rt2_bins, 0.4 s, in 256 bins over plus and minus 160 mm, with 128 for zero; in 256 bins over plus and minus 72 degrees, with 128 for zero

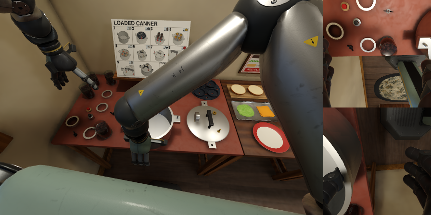R 291 116 943, 0 0 -100, -100 -9 0, 83, tips 0 -53 144, 23 47 147, 0 47 147, -23 47 147. L 460 426 1118, 0 0 -100, 0 -100 0, 126, tips 0 76 145, 23 -74 147, 0 -74 147, -23 -74 147. Base. Camera 128 15 1483, 59 9 -80, 16 -99 0

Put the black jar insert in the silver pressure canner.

0 130 128 128 128 128 128 125 128 130 128 128 128 128 128 128 128 128 128 128 128 128 128 128 128 128 0 128 128 128 128 128 128 128 128 128 128 128 128 128 128 128
